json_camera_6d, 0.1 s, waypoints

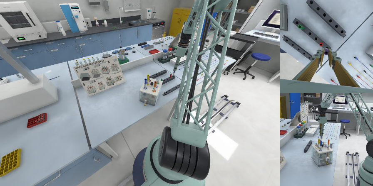R 391 -272 1027, 0 66 75, 40 -69 61, 18. Base. Head -33 48. Camera 727, 0 -67 -74
{"arm": {"position": [0.391, -0.272, 1.027], "rotation": [-0.916, -0.298, 0.268, 0.401, -0.686, 0.607], "gripper": 0.018}, "base": [0.000, 0.000, 0.000], "head": [-0.568, 0.835]}

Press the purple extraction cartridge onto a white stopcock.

{"arm": {"position": [0.365, -0.272, 0.981], "rotation": [-0.913, -0.303, 0.274, 0.408, -0.678, 0.612], "gripper": 0.000}, "base": [0.000, 0.000, 0.000], "head": [-0.567, 0.835]}
